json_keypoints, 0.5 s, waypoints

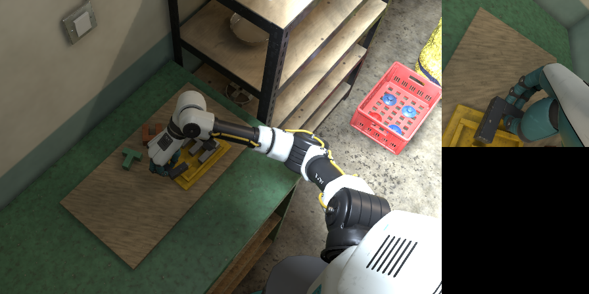R 459 -387 80, 0 -1 -100, 66 75 -1, 14, tips 14 33 124, 24 61 126, 7 62 125, -10 43 55, -22 42 51. Base. Camera 228 160 1295, 7 -46 -88, -98 -18 2
{"arm": {"points": [459.1, -385.0, 199.9, 448.3, -399.2, 80.1, 470.4, -373.9, 79.8], "thumb": [14.5, 33.0, 124.1], "index": [24.2, 61.4, 125.6], "middle": [6.6, 61.7, 125.1], "ring": [-10.3, 43.2, 55.4], "little": [-22.0, 41.8, 50.8]}, "base": [0.0, 0.0, 0.000]}

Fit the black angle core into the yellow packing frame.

{"arm": {"points": [424.4, -408.1, 196.5, 419.5, -416.9, 76.5, 430.1, -399.6, 76.5], "thumb": [17.4, 52.0, 117.4], "index": [22.4, 50.9, 122.2], "middle": [6.2, 53.1, 121.7], "ring": [-10.6, 43.6, 55.2], "little": [-21.6, 41.8, 50.7]}, "base": [0.0, 0.1, 0.001]}
